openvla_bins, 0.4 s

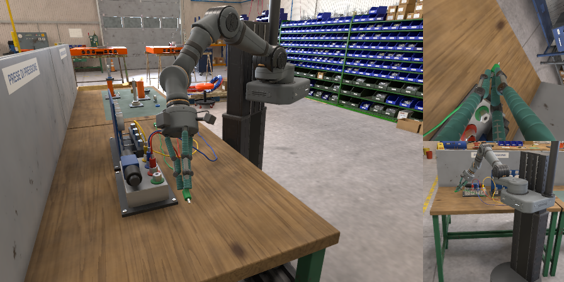R -68 111 679, 11 96 -24, 38 -27 -89, 12. Base. Camera 432, -1 -93 -36

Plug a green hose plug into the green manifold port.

128 97 122 167 92 149 0 128 128 128
